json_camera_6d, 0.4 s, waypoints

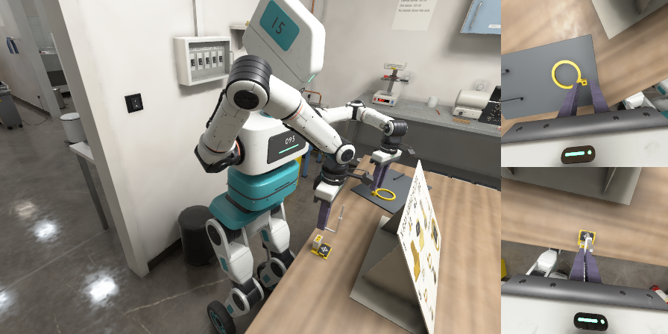R 222 178 772, -3 86 51, -56 41 -72, 4. L 533 80 1052, -3 87 50, -85 24 -46, 28. Base. Camera 640, 3 -86 -50
{"right": {"position": [0.222, 0.178, 0.772], "rotation": [0.831, 0.301, -0.468, -0.555, 0.408, -0.724], "gripper": 0.004}, "left": {"position": [0.533, 0.080, 1.052], "rotation": [0.522, 0.438, -0.732, -0.853, 0.240, -0.464], "gripper": 0.028}, "base": [0.000, 0.000, 0.000]}

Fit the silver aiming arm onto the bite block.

{"right": {"position": [0.220, 0.186, 0.776], "rotation": [0.155, 0.501, -0.851, -0.987, 0.051, -0.150], "gripper": 0.000}, "left": {"position": [0.532, 0.080, 1.052], "rotation": [0.522, 0.441, -0.730, -0.852, 0.243, -0.463], "gripper": 0.028}, "base": [0.000, 0.000, 0.000]}
